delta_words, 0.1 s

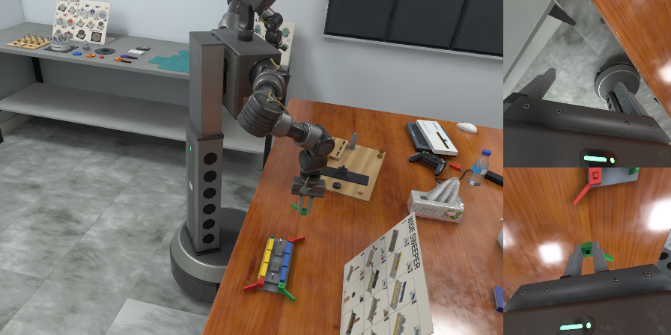R 251 892 1180, 0 100 0, -99 0 11, 19. L 159 783 2278, 0 100 0, 37 0 -93, 110. Base. Camera 975, 4 53 85, 100 -7 0

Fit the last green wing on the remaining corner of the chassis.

R left 42 down 3 near 33 cw 2 close 19 L right 0
